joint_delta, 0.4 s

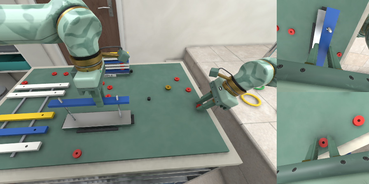R joints 121 73 -124 115 -87 60 -61, 456 -282 29, 13 46 -88, 97 -25 1, 24. L joints 120 30 -97 112 -104 105 -43, 419 96 140, -6 0 -100, -100 0 6, 24. Torso joints 269. Base. Head -4 46. Camera 174 -6 424, 69 -5 -72, -7 -100 0

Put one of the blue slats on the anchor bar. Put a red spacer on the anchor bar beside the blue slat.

R500499500499501500500495 L451504476540437441563491 B500500500
